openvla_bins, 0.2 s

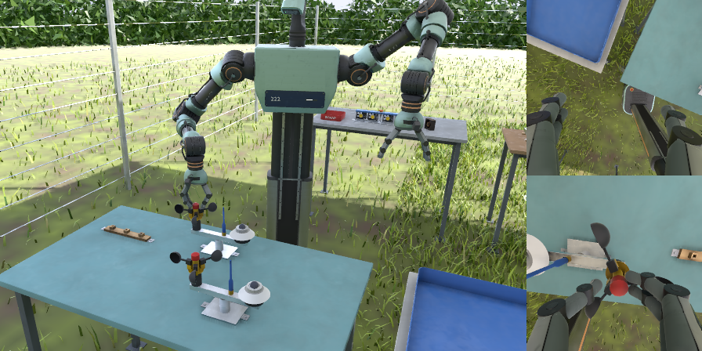R -256 110 1635, -2 94 35, -98 -9 19, 33, tips 0 -25 145, 12 23 145, -12 27 147. L 463 -68 1397, -2 93 37, -100 -4 5, 126, tips 0 75 145, 12 -74 147, -12 -74 147. Base. Camera 885, 2 -93 -36

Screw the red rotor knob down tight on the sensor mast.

127 125 127 128 128 128 95 128 128 128 128 126 129 128 126 128 126 127 128 128 128 128 255 128 128 128 128 128 128 128 128 128 128 128 128
